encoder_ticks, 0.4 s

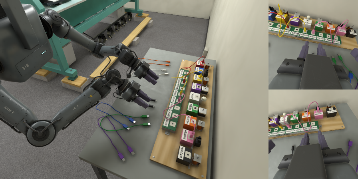R joints 51 15 -62 93 9 -81 58, 668 -25 153, 84 -9 -54, -11 -99 0, 33. L joints 36 26 -31 100 -30 -62 63, 683 155 153, 84 -10 -54, -11 -99 0, 33. Torso joints 387. Base. Camera 732 -534 734, -17 70 -69, 97 24 0
2624,2217,1337,3101,2151,1126,2708,33,2455,2343,1699,3191,1706,1347,2760,33,387,0,0,2048

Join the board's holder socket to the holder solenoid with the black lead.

2566,2163,1407,3068,2115,1104,2674,28,2441,2297,1728,3157,1615,1308,2793,27,388,0,0,2048
